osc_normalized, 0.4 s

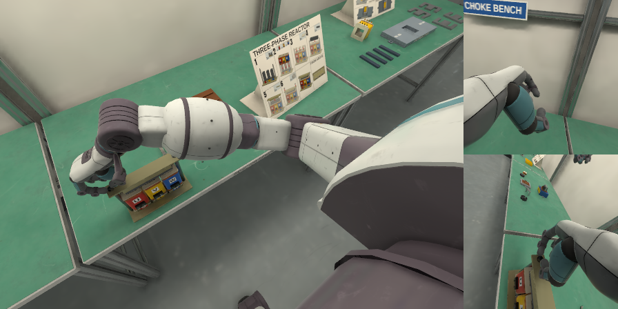R 540 78 931, 0 0 -100, 50 86 0, 0, tips 16 45 134, 34 68 136, 9 56 87. L 758 480 1144, 52 -52 -67, -84 -44 -32, 18, tips 24 -31 134, 25 -86 135, 8 -54 93. Base. Camera 128 -41 1500, 45 -32 -83, -58 -82 0

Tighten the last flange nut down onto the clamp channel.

[0.000, 0.000, 0.000, 0.000, 0.000, 0.000, 1.00, 0.032, -0.005, 0.000, -0.025, 0.010, 0.003, 0.000, 0.000, 0.000, 0.000, 0.000, 0.000, 0.000, 0.000, 0.000, 0.69, 0.000, 0.000, 0.000, 0.000, 0.000, 0.000, 0.000, 0.000, 0.000, 0.000, 0.000, 0.000]
